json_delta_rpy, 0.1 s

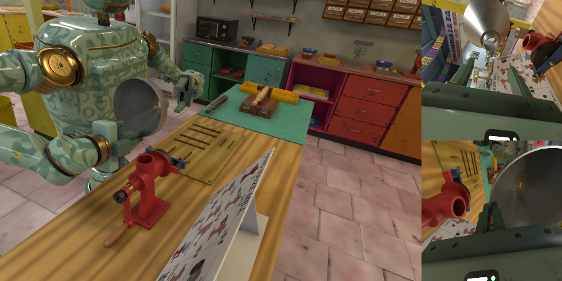R 329 -262 289, 13 97 -22, -10 24 97, 6. L 352 -58 327, 14 -99 1, 0 -1 -100, 67. Base. Camera 645 -735 622, -21 83 -51, 95 30 10

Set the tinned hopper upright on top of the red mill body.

{"right": {"position": {"x": 1.4, "y": -0.6, "z": 7.1}, "rotation": {"roll": -3.5, "pitch": -1.6, "yaw": 0.7}, "grip": 0.00}, "left": {"position": {"x": 0.5, "y": 5.1, "z": -5.5}}}
